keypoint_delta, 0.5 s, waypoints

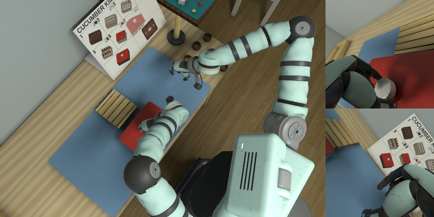R 76 945 455, 0 100 0, -89 0 45, 28, tips 13 11 104, 13 67 105, 6 37 62. L -46 992 241, 0 100 -1, 98 0 20, 24, tips 13 -14 104, 13 -64 106, 5 -36 62. Base. Camera 1105, 1 95 31, 100 -1 0

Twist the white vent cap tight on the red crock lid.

R500499500496500502504500498t500499500i500500500m500500499 L499498500503501502495500499t500500500i500501500m500500500 B500501500
